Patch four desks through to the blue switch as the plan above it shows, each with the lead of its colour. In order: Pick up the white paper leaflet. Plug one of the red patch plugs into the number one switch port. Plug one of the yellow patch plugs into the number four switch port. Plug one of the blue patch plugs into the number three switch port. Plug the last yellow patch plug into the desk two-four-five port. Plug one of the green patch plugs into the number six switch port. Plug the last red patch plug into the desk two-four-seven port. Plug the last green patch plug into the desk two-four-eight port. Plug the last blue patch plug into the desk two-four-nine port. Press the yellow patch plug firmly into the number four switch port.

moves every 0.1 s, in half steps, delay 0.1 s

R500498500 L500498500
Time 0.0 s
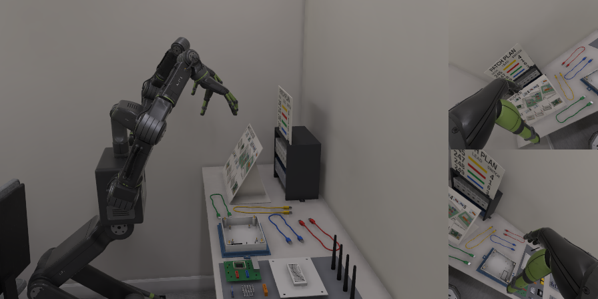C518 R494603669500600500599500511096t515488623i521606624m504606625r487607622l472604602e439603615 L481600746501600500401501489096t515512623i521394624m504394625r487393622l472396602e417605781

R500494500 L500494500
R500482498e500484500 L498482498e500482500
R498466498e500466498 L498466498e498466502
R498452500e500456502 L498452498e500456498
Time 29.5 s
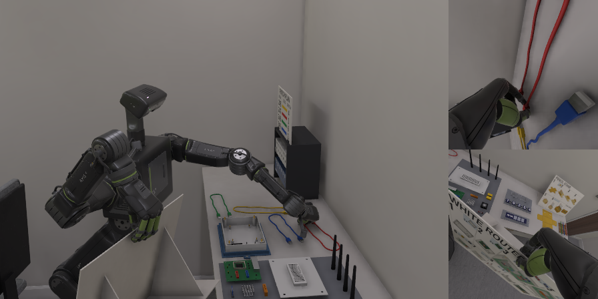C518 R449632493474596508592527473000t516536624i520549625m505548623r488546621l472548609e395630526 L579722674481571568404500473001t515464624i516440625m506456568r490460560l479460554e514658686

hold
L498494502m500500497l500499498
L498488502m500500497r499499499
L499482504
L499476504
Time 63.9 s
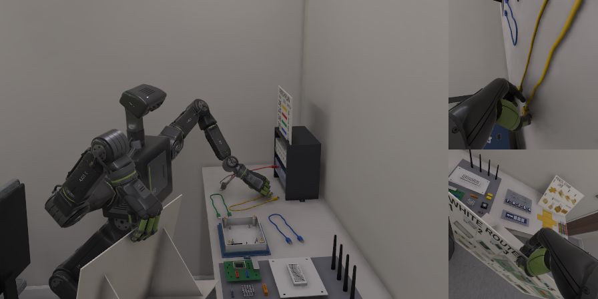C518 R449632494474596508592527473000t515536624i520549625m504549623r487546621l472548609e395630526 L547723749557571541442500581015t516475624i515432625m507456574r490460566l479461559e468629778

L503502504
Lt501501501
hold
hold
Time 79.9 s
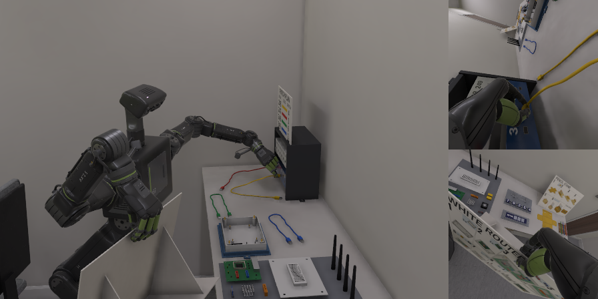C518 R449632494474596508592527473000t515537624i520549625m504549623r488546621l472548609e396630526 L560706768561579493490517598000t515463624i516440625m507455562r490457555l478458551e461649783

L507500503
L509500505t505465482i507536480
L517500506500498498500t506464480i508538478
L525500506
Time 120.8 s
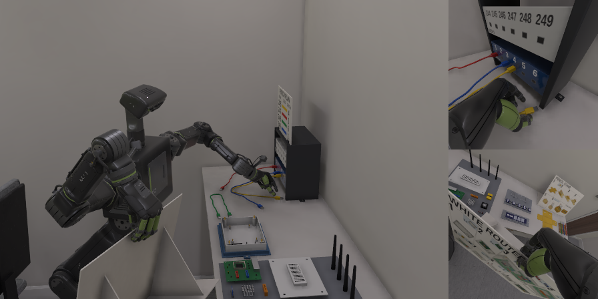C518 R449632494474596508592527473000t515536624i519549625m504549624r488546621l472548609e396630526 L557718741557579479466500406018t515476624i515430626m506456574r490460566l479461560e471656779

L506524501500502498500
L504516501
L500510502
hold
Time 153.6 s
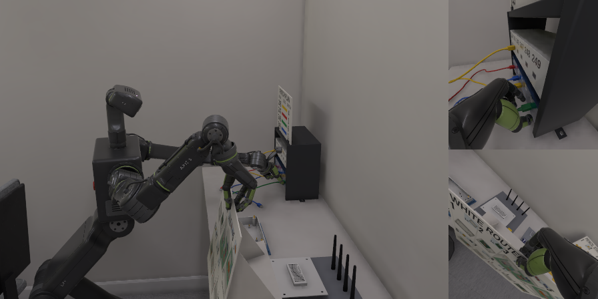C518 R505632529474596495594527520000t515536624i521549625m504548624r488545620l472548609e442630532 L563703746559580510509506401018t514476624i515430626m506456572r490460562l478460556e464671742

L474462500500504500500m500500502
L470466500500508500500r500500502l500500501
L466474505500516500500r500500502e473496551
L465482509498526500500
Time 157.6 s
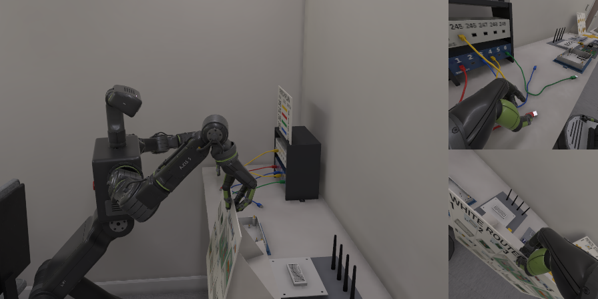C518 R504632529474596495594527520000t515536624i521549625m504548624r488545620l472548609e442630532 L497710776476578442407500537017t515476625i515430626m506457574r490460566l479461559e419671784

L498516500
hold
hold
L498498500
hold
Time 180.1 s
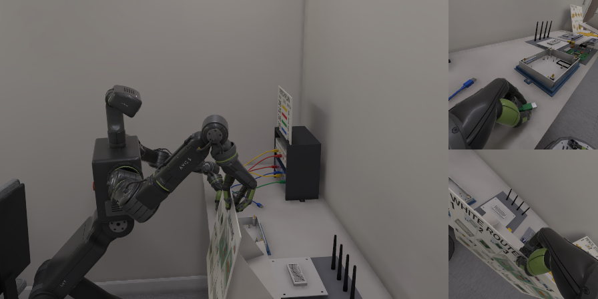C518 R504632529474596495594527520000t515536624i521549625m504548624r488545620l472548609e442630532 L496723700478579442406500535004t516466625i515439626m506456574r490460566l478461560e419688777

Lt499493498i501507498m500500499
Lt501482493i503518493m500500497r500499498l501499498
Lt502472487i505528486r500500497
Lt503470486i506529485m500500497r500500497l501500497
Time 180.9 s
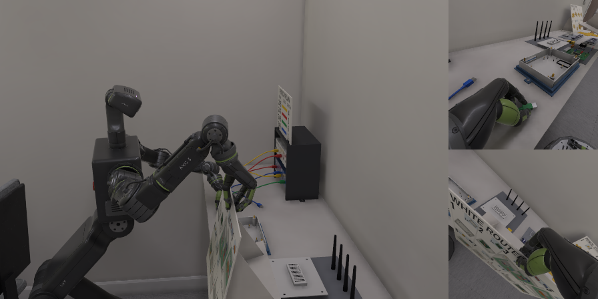C518 R504632529474596495594527520000t515536624i521549625m504548624r488545620l472548609e442630532 L496723700478579442406500535000t517464624i516442625m507456569r490460561l479460555e419688777

hold
L498498502m500500497r500499497l500499498
L498496502
L498490502t502473488i505526487m500500497l500499498
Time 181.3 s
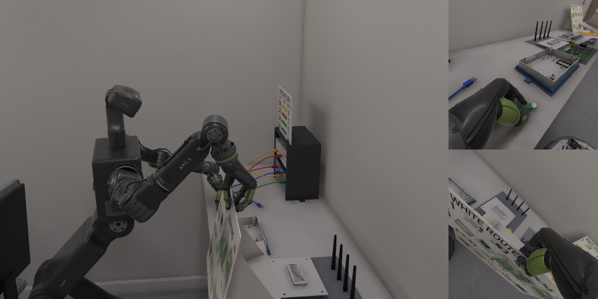C518 R504632529474596495594527520000t515536624i521549625m504548624r488545620l472548609e442630532 L496723700478579442406500535000t516464624i516442625m507456565r490459557l479460552e419688777

L498482500t501481493i503519493r500499498
L498476500t501486495i503514495m500499498l500499499
L498478502r499499499
L498484502r499498500
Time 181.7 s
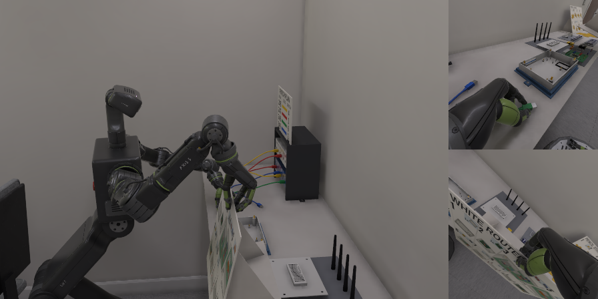C518 R504632529474596495594527520000t515536624i521549625m504548624r488545620l472548609e442630532 L496719700478579442406500535001t516464624i516441626m507455563r490458556l478459551e420687778

Li501515494
hold
hold
hold
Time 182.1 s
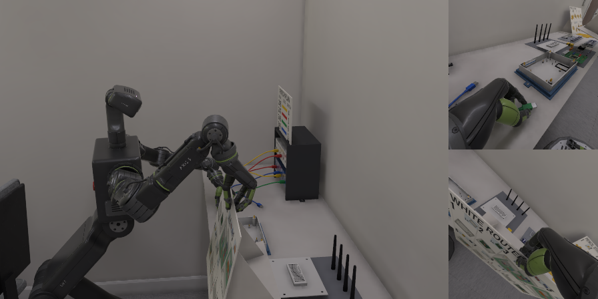C518 R504632529474596495594527520000t515536624i521549625m504548624r488545620l472548609e442630532 L496718700478579442406500535001t516464624i516441625m507455563r490457556l478458551e420686778

L503494506500494500500
L510488511498488500500
L520480515498478498500
L531474516498470498500
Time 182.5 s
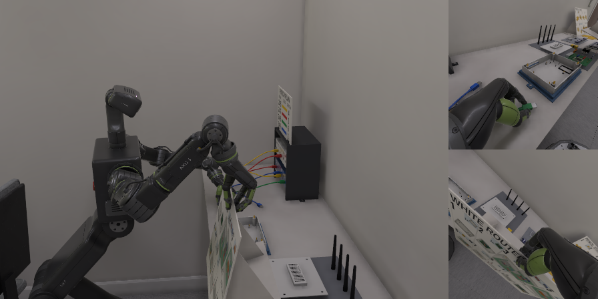C518 R504632529474596495594527520000t515536624i521549625m504548624r488545620l472548609e442630532 L498717701482578440404500529001t516464624i516441625m507455563r490457556l478458551e419686778

L538468512498466500500
L542466508498464500500
L542464508500462500500
L540464512500462500500
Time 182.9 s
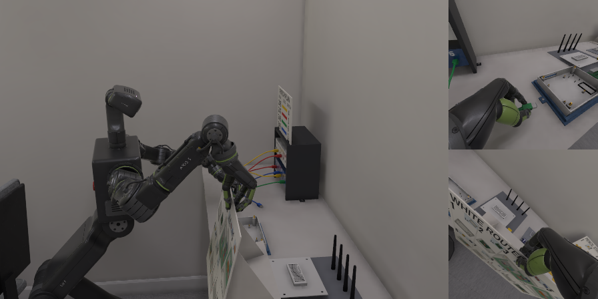C518 R504632529474596495594527520000t515536624i521549625m504548624r488545620l472548609e442630532 L509709703500578437400500500001t516464624i516441625m507455563r490457556l478458551e422684778

L539466518498462498500
L536466523498462498500
L532468528498462498500e517496493
Rt498527488i498482491r501495497 L535468531500462498500
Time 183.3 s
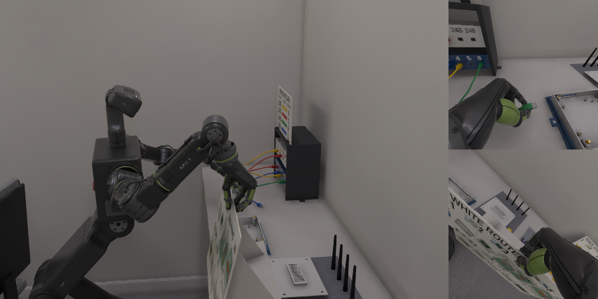C518 R504632529474596495594527520000t515536624i521549625m504548624r488545620l472548609e442630532 L518702708519577439404501471001t516464624i516441625m507455563r490457556l478458551e425684777

L535468533500462500500
L535468533498462500500t502485495i503517494
L533470531498464498500t502487496i503515495
L533470531500462498500
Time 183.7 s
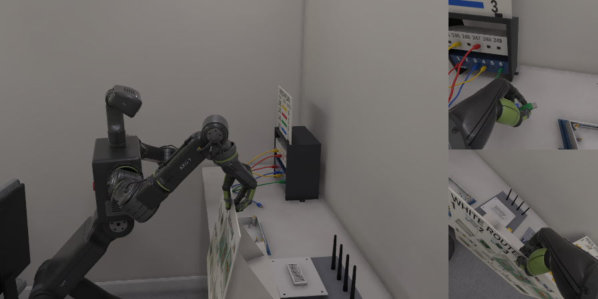C518 R505632529474596495594527520000t515536624i521549625m504548624r489545620l472548609e442630532 L527695715536576445416501446001t516464624i516441625m507455563r490457556l478458551e430684774

L535468531500462498500i502515495
L535468531500462498500t501483494i502518493
L531472534500464498500t501484494i502516494
L528474536500464498500t501482494i503517494
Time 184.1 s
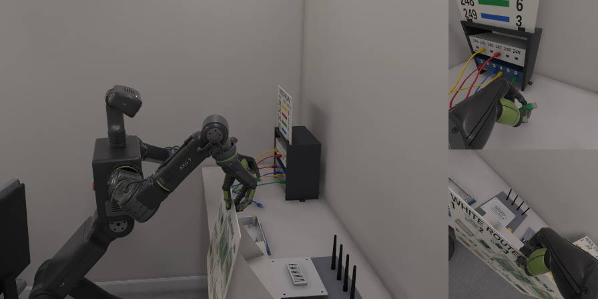C518 R505632529474596495594527520000t515536624i521549625m504548624r489545620l472548609e442630532 L535689722551575457435501424001t516465624i516441625m507455562r490457556l478458551e438684769

L525478543500462498500t501486495i502514495
L521482547500462498500e528488482
L520488550500462498500e524486484
L520488552500462498500
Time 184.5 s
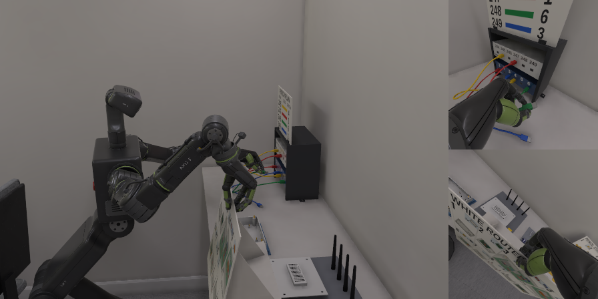C518 R504632529474596495594527520000t515536624i521549625m504548624r489545620l472548609e442630532 L540686731560574471455501410001t516464624i516441626m507455562r490457556l478458551e443682766

L520486552500462498500
L518486552502462498500
Ri498482492r501496498 L518486552502462498500t501485495i503517494
L520486552500462498500t501486496i502515495
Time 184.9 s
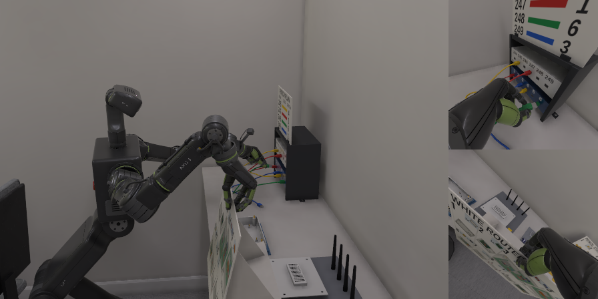C518 R505632529474596495594527520000t515536624i521549625m504548624r489545620l472548609e442630532 L546683745568573492486502401001t516464624i516441626m507455562r490457556l478458551e449679760

L522486549500464498500t501485495i503516494
Rr500497498 L523488545500466500500t501486495i502515494
L526490537502474500500
L530492526502482498500i502514495
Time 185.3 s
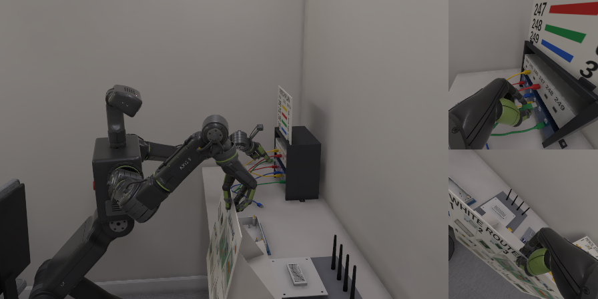C518 R505632529474596495594527520000t515536624i521549625m504548624r488545620l472548609e442630532 L551681754568573507509502400002t516465624i516441625m507455562r490457556l478458551e454676756

L527494516
L517496508t502484494i503516494e516484487
L507496503500498500500t501486496i502515495e507488495
L500498502
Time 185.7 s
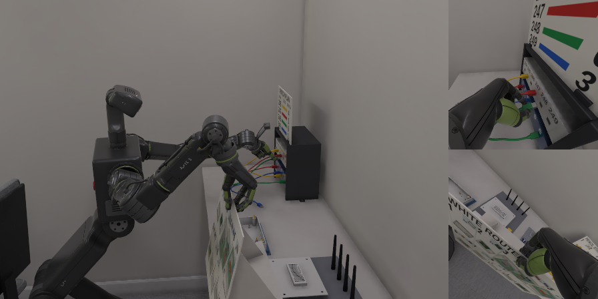C518 R505632529474596495594527520000t515536624i521549625m504548624r488545620l472548609e442630532 L556680757568573512515502401001t517465624i516441625m507455562r490457556l478458551e459672751

hold
hold
hold
hold
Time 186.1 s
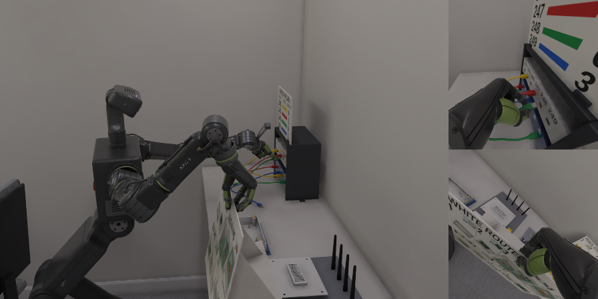C518 R504632529474596495594527520000t515536624i521549625m504548624r488546620l472548609e442630532 L556680756568573512515502401002t516465625i516441626m507455562r490457556l478458551e459672751

hold
hold
hold
hold
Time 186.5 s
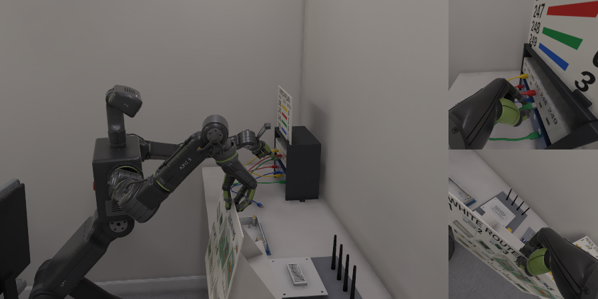C518 R504632529474596495594527520000t515536624i521549625m504548624r488546620l472548609e442630532 L556680756568573512515502401002t516465625i516441626m507455562r490457556l478458551e459672751

L498498502499502504500
L503498504499504508500
L507496505500506514500
L507496505499508518500
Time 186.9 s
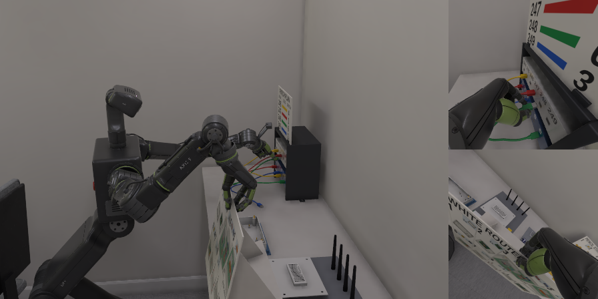C518 R504632529474596495594527520000t515536624i521549625m504548624r488546620l472548609e442630532 L557681757564576510513503401002t516465625i516441626m507455562r490457556l478458551e460671750

L505496505498506514500
L503496504499502508500
L500498502
hold
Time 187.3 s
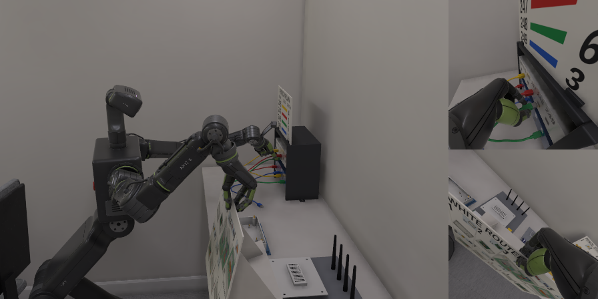C518 R505632529474596495594527520000t515536624i521549625m504548624r488546620l472548609e442630532 L558681757557582508509503400002t516465625i516441626m507455562r490457556l478458551e462667748

L498498502
hold
hold
hold
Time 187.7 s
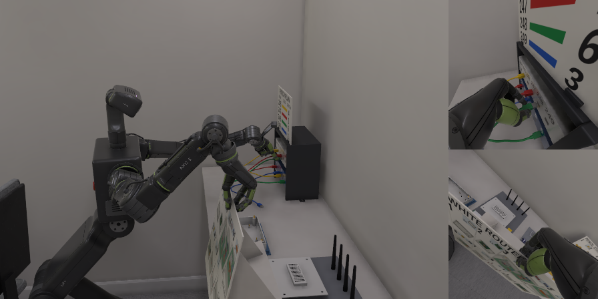C518 R504632529474596495594527520000t515536624i521549625m504548624r488546620l472548609e442630532 L558681757557582508509503400002t516465625i516441626m507455562r490457556l478458551e462667748

hold
hold
hold
L496496501502500502500
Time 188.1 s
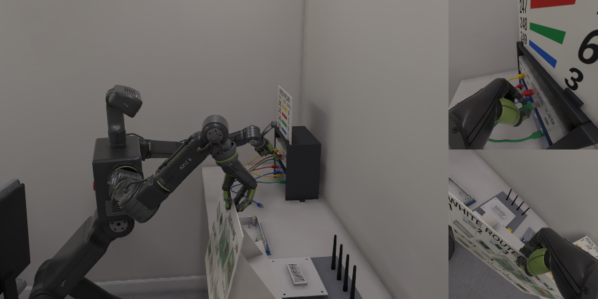C518 R504632529474596495594527520000t515536624i521549625m504548624r488546620l472548609e442630532 L558681757557582508509503400002t516465625i516441626m507455562r490457556l478458551e462667748

L496496501505500503500
L500494500503500504500
L504496501
L506498501
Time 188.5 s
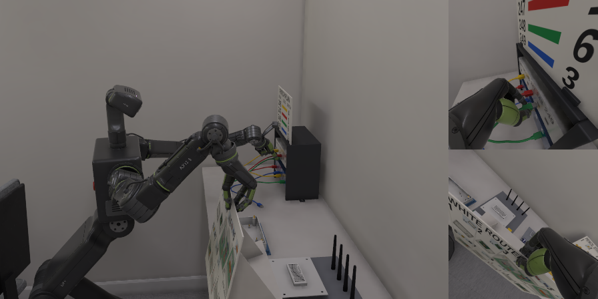C518 R504632529474596495594527520000t515536624i521549625m504548624r488546620l472548609e442630532 L558680757555583509509505401002t516465625i516441626m507455562r490457556l478458551e463666747

L504500501
L504498501
L504498501
L504496499502500500500
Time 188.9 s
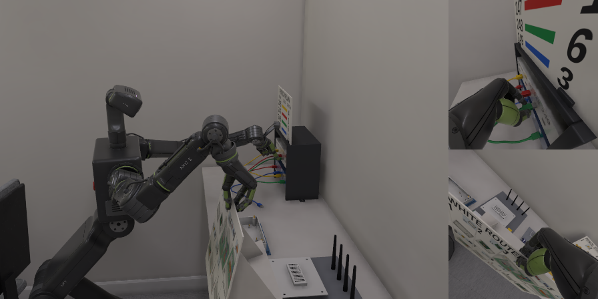C518 R504632529474596495594527520000t515536624i521549625m504548624r488546620l472548609e442630532 L560680757555583510510505401002t516465625i516441626m507455562r490457556l478458551e464665745

L504496499t501484495i503516494
L506498499t502481493i504520492
L508500499t502479491i504523490
L508500499t503476490i504526488
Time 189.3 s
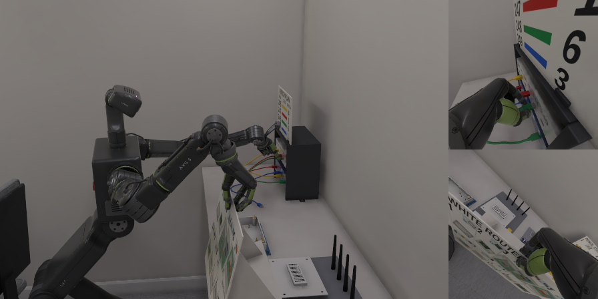C518 R504632529474596495594527520000t515536624i521549625m504548624r488546620l472548609e442630532 L561680757555583511510506401001t515464624i519441626m507455562r490457556l478458551e465664743

L510500499t504474489i503529486
L512500496t505472487i503531483
L510500497i505531484
L508500497
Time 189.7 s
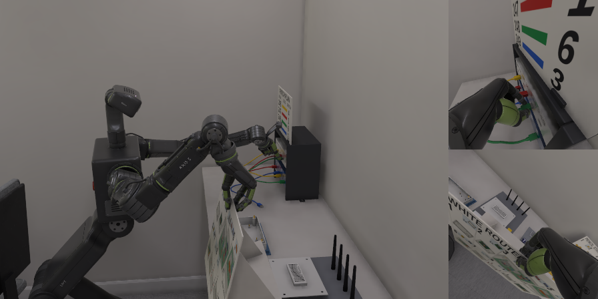C518 R504632529474596495594527520000t515536624i521549625m504548624r488546620l472548609e442630532 L562680757555583511510506401000t514463624i516441626m507455562r490457556l478458551e466663742

Li506530485
L498498502500500500500
L498500500
hold
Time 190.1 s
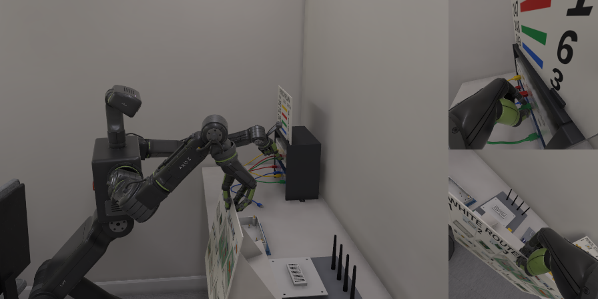C518 R504632529474596495594527520000t515536624i521549625m504548624r488546620l472548609e442630532 L562680757554583511511506401000t515463624i516441626m507455562r490457556l478458551e466663742

L500498500
hold
hold
L503500495498502498500t507467484i508535481
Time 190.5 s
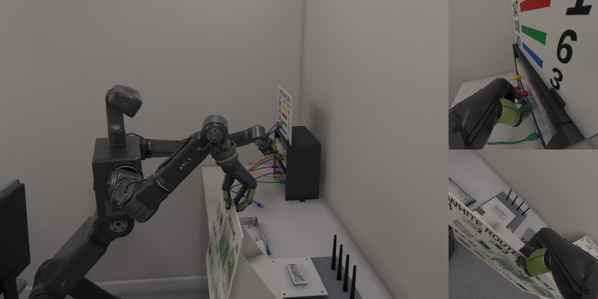C518 R504632529474596495594527520000t515536624i521549625m504548624r488546620l472548609e442630532 L562680757554583511511506401000t515463624i516441626m507455562r490457556l478458551e466663742

L507500493t508464480i509538477
L515500490t508463479i509539476
L523498489
L529500490t508464480
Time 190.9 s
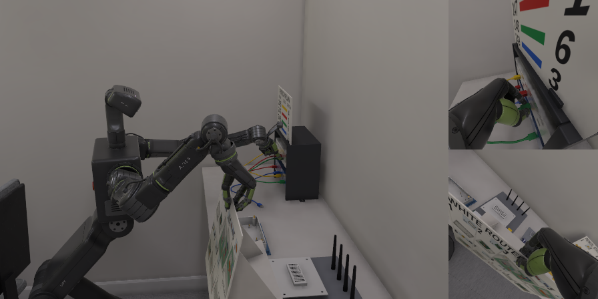C518 R504632529474596495594527520000t515536624i521549625m504548624r488545620l472548609e442630532 L563680756554583511511506401000t514461623i515439626m507455562r490457556l478458551e466663741

L531500491t507465480
L527500490
L514500488
L505500493
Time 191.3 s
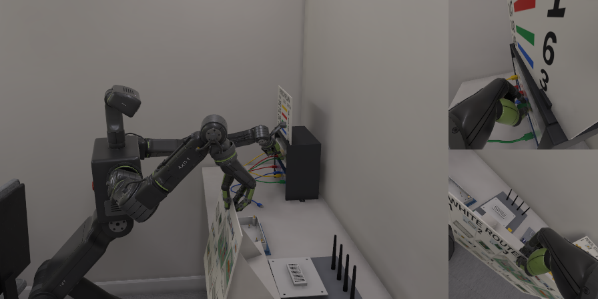C518 R504632529474596495594527520000t515536624i521549625m504548624r488545620l472548609e442630532 L565680756554584511512506401000t514457622i515436626m507455562r490457556l478458551e469660736

L498500498
L490500500
L486500500
L488498500
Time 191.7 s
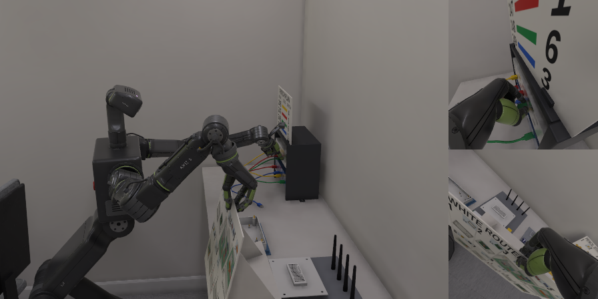C518 R505632529473596495594527520000t515536624i521549625m504548624r488546620l472548609e442630532 L565680756555583511510506401000t515457622i515436626m507455562r490457556l478458551e467662739

hold
hold
hold
hold
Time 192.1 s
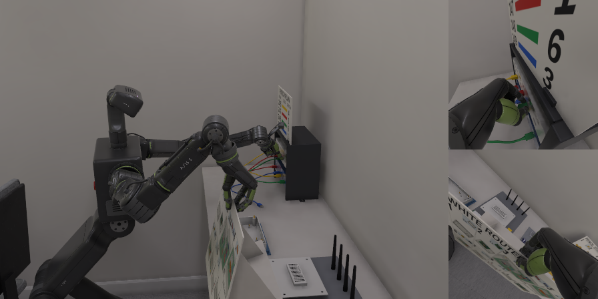C518 R505632529474596495594527520000t515536624i521549625m504548624r488546620l472548609e442630532 L564680756555583510510506401000t516458622i515436626m507455562r490457556l478458551e467663741

L492496499500500500500t503470483i508542478
L494496501t501484493i503522492
L499496504t500501500i499500500
L499498504t500502500i500497500
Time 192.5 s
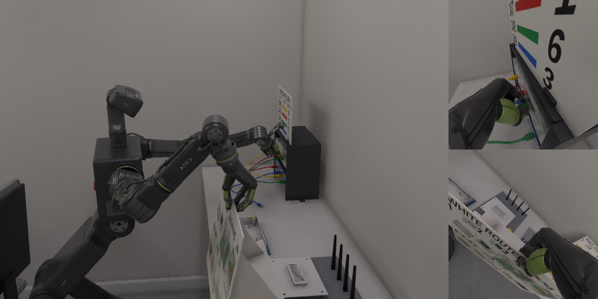C518 R504632529474596495594527520000t515536624i521549625m504548624r488546620l472548609e442630532 L565680756555583510509506401000t515460623i515436626m507455562r490457556l478458551e467662740

Lt501503500i500495500
L485500506t500508500i500496499m500501503r500502502l500501501
L473502508t500510501i500499499m500502505r500501503l500501503
L467504509i500502499m500501509r500502507
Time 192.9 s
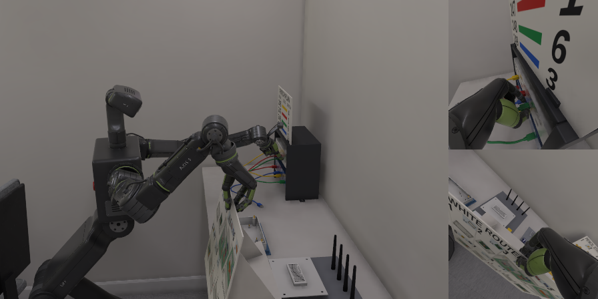C518 R504632528474596495594527520000t515536624i521549625m504548624r488546620l472548609e442630532 L563680757555583510510506401007t515465623i515431626m507456564r490458557l478459552e466663741

L469502507t500504501i500503500m500501507l501501505
L481500505m500500502r500500504
L492500501i500502500m499500502r500500502l500500503
Lm499500502r500500502l500500502
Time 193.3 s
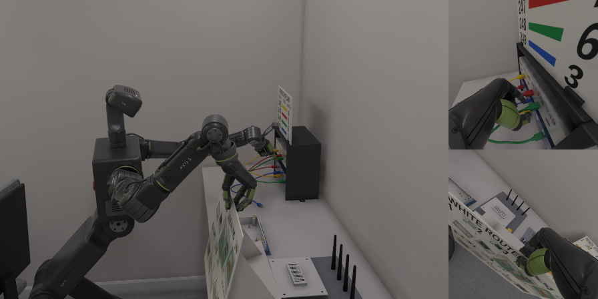C518 R504632529474596495594527520000t515536624i521549625m504548624r488546620l472548609e442630532 L558681758555583510510506401011t515471624i515434625m507457571r490459564l478460557e463667747

Ll501501502
Lm500499502l501500501
Lt500497500i500505500r500501501l501500501
L498496500l500500501
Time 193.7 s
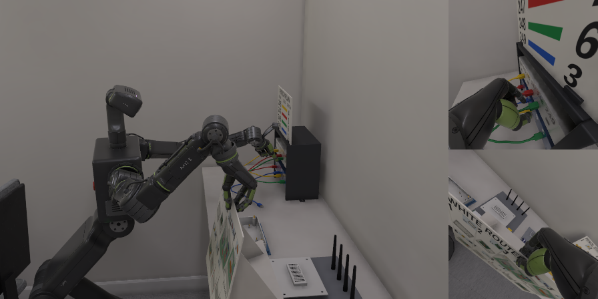C518 R505632529474596495594527520000t515536624i521549625m504548624r488546620l472548609e442630532 L558681758555583510510506401010t515471624i515435625m506457574r490459566l479461559e463667747

L498494498t500497500i501505500
Lt500497500i501505500
Li501505500
Lt500497500i500505500
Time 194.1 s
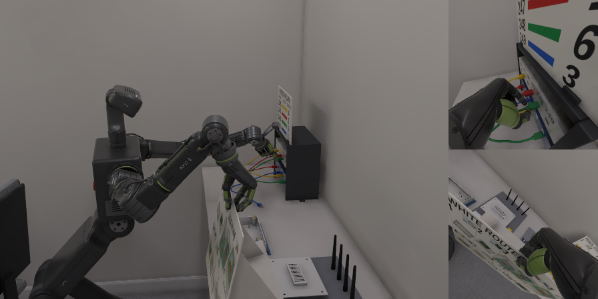C518 R505632529474596495594527520000t515536624i521549625m504548624r488546620l472548609e442630532 L558681757555583510510506401003t515467624i516442626m506456574r490460566l478461560e463667746

Lt499497500i500505500
Li500505500
L498498500t500497501i500500499
L502498502t501500500i500501499
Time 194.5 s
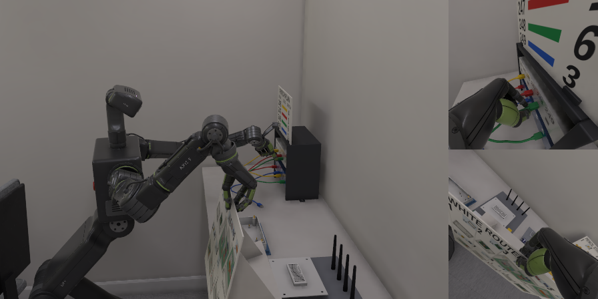C518 R504632529474596495594527520000t515536624i521549625m504548624r488546620l472548609e442630532 L558681757555583510510506401000t515465624i516445626m506456574r490460566l478461560e463667746

L508500501t501494498i502509497m500500499r500500499l500500499
L510500502t502488496i503516495m500500497r500500497l501500497
L512498502t502483494i503520493
L516500500i503519492m500500497r500500497l501499497
